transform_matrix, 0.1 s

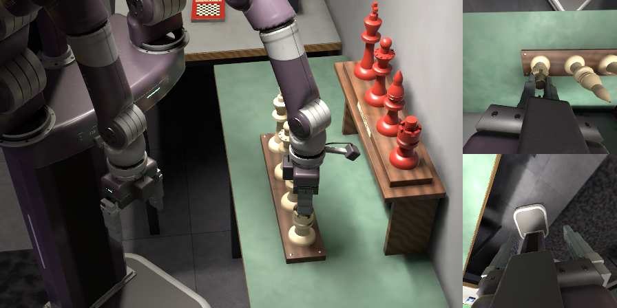R 315 -152 202, 0 0 -100, 0 -100 0, 94. L 497 139 121, 1 0 -100, -56 83 0, 21. Base. Camera 1049 -726 1163, -49 57 -66, 77 64 -2
right matrix: 1.000 0.000 -0.002 0.315 0.000 -1.000 -0.001 -0.152 -0.002 0.001 -1.000 0.202; gripper: 0.094
left matrix: -0.826 -0.564 0.010 0.497 -0.564 0.826 0.004 0.139 -0.010 -0.002 -1.000 0.121; gripper: 0.021
base: 0.000 0.000 0.000

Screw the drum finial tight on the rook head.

left matrix: -0.970 -0.241 0.009 0.496 -0.241 0.970 0.000 0.137 -0.009 -0.002 -1.000 0.121; gripper: 0.000
